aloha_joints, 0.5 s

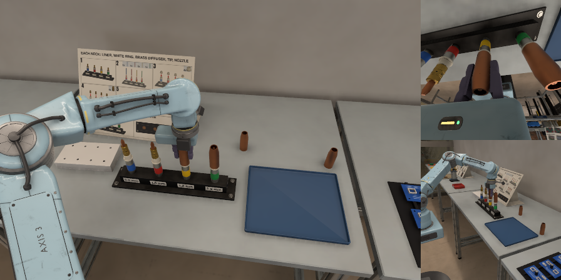R joints -36 57 -80 97 30 93 102, 576 -66 142, 0 0 -100, -6 -100 0, 27. Torso joints 505. Base. Camera 48 -173 717, 71 6 -70, 6 -100 -3
[-0.632, 0.995, -1.394, 1.685, 0.523, 1.627, 1.774, 0.37, 0.505, 0.000, 0.000, 0.000]

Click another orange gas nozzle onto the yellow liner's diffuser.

[-0.632, 0.992, -1.396, 1.682, 0.514, 1.631, 1.776, 0.58, 0.505, 0.000, 0.000, 0.000]
